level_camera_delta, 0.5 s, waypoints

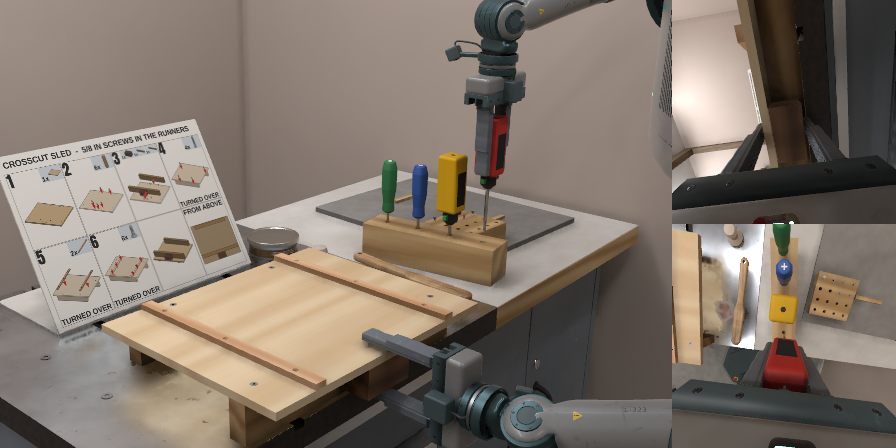R 282 408 1528, 0 100 0, 65 0 76, 42. L 58 581 1102, -73 0 68, 0 100 0, 70. Base. Camera 624, 0 32 95, 100 -1 0

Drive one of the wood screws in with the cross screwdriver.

R546478568500450500490 L499500500500500500500 B500500500
